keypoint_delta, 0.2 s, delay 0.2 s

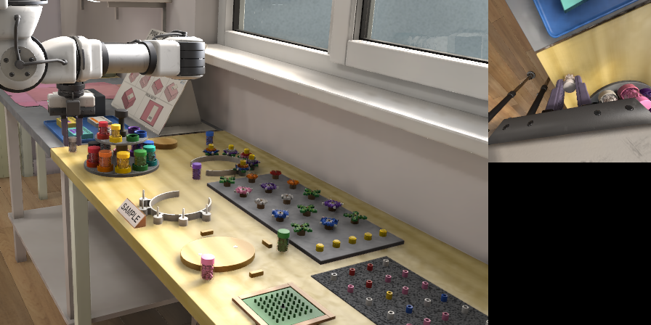R -422 453 1521, -1 100 0, 93 1 38, 21. Base. Camera 488, 2 31 95, 100 -5 0

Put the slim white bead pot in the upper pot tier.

R516454491505500501495499497 B500500500
